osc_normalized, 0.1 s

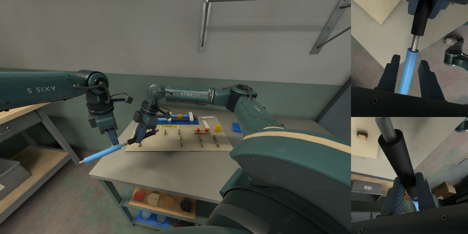R 468 -165 940, 5 51 -86, -99 12 1, 20. L 482 -86 977, 0 1 -100, -99 16 0, 30. Base. Head -40 34. Camera 97 -57 1287, 63 -53 -56, -65 -76 0

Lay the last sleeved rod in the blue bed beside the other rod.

[-0.044, -0.116, -0.015, 0.004, -0.003, 0.104, 1.00, -0.002, 0.122, -0.004, 0.000, 0.000, 0.000, 0.45, 0.000, 0.000, 0.000, 0.000, 0.000]
